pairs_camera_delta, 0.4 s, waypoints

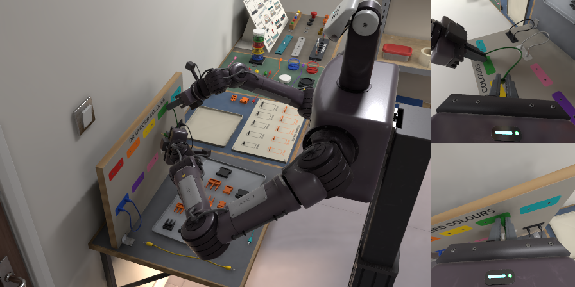R -152 -131 1736, -74 32 58, 47 -37 80, 10. L -152 -23 1642, -30 -33 90, -24 93 27, 10. Base. Camera 1276, 0 -78 -63

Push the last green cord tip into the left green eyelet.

R: position x=-12 y=-3 z=+4 rotation rx=+0.1 ry=-0.4 rz=+0.2 grip=-9 | L: position x=-2 y=+1 z=+1 rotation rx=+0.0 ry=+0.1 rz=-0.1 grip=-10 | base forward=+0 left=+0 turn_left=+0.0
